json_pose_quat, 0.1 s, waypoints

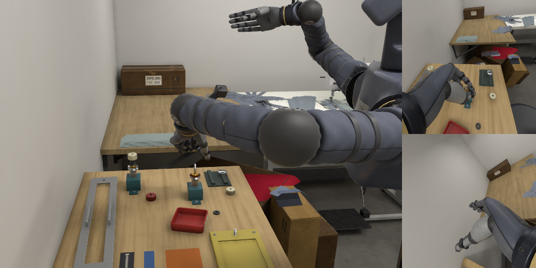R 463 -293 461, 91 37 -17, 37 -93 -4, 96, tips 15 -12 123, 21 106 124, 4 106 125, -13 107 122, -28 104 102. L 508 64 137, -37 -33 -87, -66 75 -1, 2, tips 15 -35 125, 16 -60 125, 6 -44 67, -10 -41 59, -22 -41 53. Base. Camera 345 1055 545, 16 -93 -33, -98 -17 1
{"right": {"position": [0.463, -0.293, 0.461], "rotation": [0.137, -0.755, -0.129, -0.629], "gripper": 0.096, "thumb": [0.015, -0.012, 0.123], "index": [0.021, 0.106, 0.124], "middle": [0.004, 0.106, 0.125], "ring": [-0.013, 0.107, 0.122], "little": [-0.028, 0.104, 0.102]}, "left": {"position": [0.508, 0.064, 0.137], "rotation": [0.240, 0.339, -0.905, 0.093], "gripper": 0.002, "thumb": [0.015, -0.035, 0.125], "index": [0.016, -0.060, 0.125], "middle": [0.006, -0.044, 0.067], "ring": [-0.010, -0.041, 0.059], "little": [-0.022, -0.041, 0.053]}, "base": [0.000, 0.000, 0.000]}

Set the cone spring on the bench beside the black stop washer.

{"right": {"position": [0.462, -0.292, 0.462]}, "left": {"position": [0.446, 0.089, 0.131], "rotation": [0.241, 0.339, -0.905, 0.093], "gripper": 0.000, "thumb": [0.015, -0.040, 0.123], "index": [0.017, -0.055, 0.124], "ring": [-0.010, -0.042, 0.059], "little": [-0.021, -0.041, 0.053]}, "base": [0.000, 0.000, -0.001]}
